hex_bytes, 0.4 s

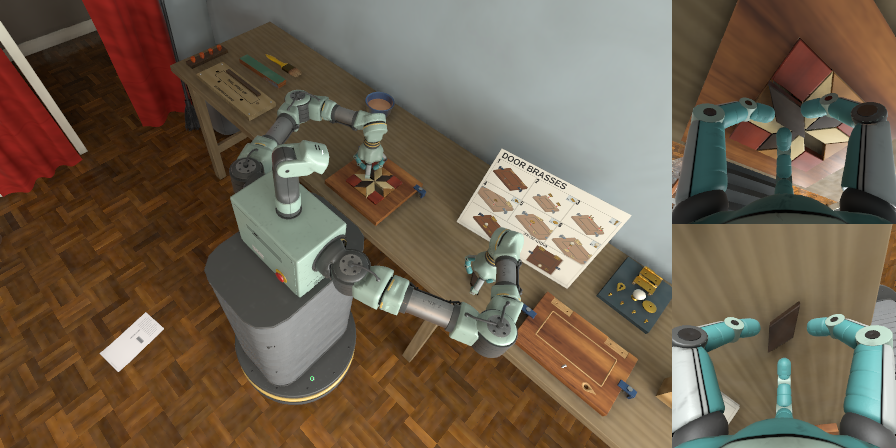R 511 1147 568, -1 100 1, -100 -1 1, 58, tips 0 -37 138, 32 18 138, -31 18 138. L 173 1134 1021, 2 100 3, 93 -3 38, 30, tips 0 29 133, 17 -10 132, -17 -10 132. Base. Camera 1995, 4 83 56, 100 -4 0

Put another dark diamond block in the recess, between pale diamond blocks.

8008008008008008009718008008008008008008008008008027FE86B800800800E51800800800800800800800800800800800800
